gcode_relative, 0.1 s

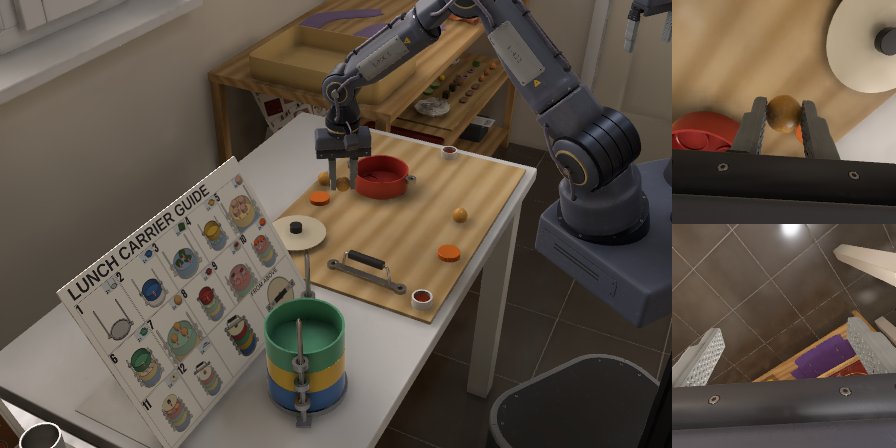R 403 -306 279, 0 0 -100, 0 100 0, 110. L 469 461 96, 0 0 -100, 40 92 0, 30. Base. Camera -680 1099 918, 72 -39 -58, -48 -88 -1

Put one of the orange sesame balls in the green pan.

T2 G91 G1 X-10.7 Y7.3 Z11.7 A0.0 B0.0 C0.4 S24.7
